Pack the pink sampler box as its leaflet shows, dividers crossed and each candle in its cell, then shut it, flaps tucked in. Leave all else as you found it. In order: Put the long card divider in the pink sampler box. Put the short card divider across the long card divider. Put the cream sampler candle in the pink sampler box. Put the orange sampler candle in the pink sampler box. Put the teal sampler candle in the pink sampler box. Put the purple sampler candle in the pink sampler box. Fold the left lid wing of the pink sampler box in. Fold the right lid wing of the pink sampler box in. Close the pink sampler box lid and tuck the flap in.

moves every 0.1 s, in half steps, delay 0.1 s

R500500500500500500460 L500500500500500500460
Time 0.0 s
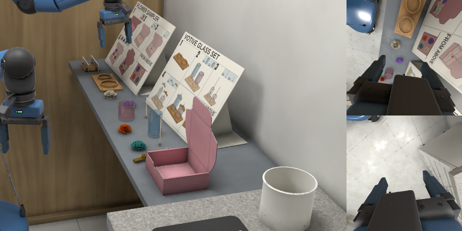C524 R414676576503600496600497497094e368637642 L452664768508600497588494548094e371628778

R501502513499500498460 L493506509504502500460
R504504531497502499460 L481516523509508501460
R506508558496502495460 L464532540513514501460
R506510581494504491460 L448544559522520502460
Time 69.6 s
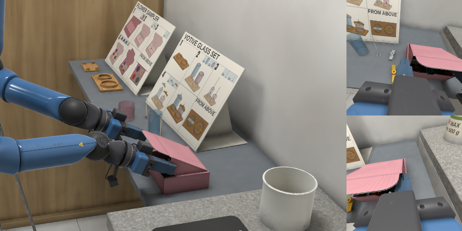C524 R508694594585542531536497407001e396650529 L486686635583546533534505406000e366648650

L518458566501496534500
L539466549501512540500
L554474534501524540500
L577490515503542540500
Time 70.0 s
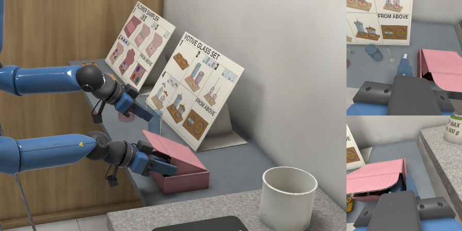C524 R508694594585542531536497407015e396650529 L493679647569567528525514404000e375650643

R497498499 L594504499502558538500
R485490495 L595514484501568534500
R470482490 L588520472499574530500
R455474484 L575524462498578527500
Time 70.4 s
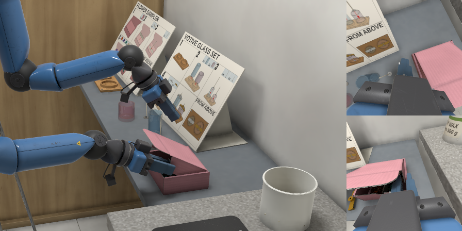C524 R505692593585542531536497407015e393649527 L514682644554584497472515405000e403648643

R444466479497500499500 L563524452494578524500
R436460480496496500500 L553524443492578518500
R440454483489492500540 L545526439493576514500
R470454499477486501540 L537532440492566507500
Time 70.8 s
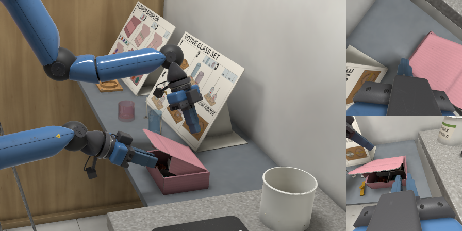C524 R491684588584544532539492408015e384645516 L527688632530589467422503437000e429638646

R500456517462476502540 L530536445493556503500
R516456530454470503540 L518544458496542501500
R520450535448464505540 L504552477500522500500
R520446535444462505540 L492552490
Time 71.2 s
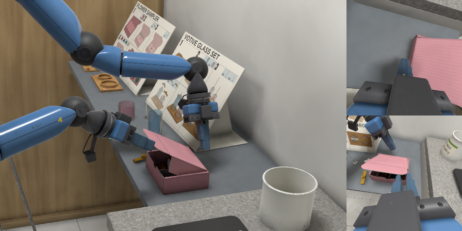C524 R493675592577555532555469422015e386647519 L531695623516588456407499464000e442629645

R520444533443462503540 L490538496501502497500
R519450531446464504538 L488524496
R516458530452468504500 L487514494500500500500
R514474529467478502500 L490508496
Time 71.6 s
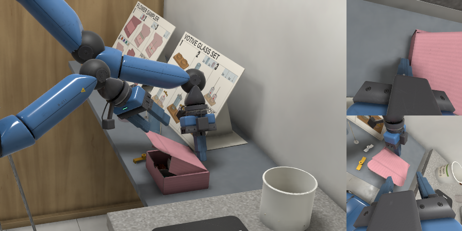C524 R497663600567570527573446459069e401650532 L529703622516588456406500466000e443628645

R507492529484490502500 L496502500
R503500523
R500500511
R501500502500500500500
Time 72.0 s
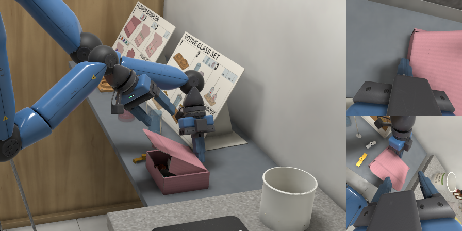C524 R498661605564573523577442471071e409650540 L528704622516588456406500466000e442629644

hold
hold
R495512498502500493500
R490524497505500485500
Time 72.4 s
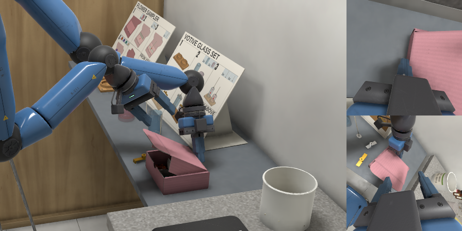C524 R498662605565572524575441471071e408650539 L528704622516588456406500466000e442629644

R488528496506500483500
R490528496506500483500
R492526497507500484500
R496522500506498487500
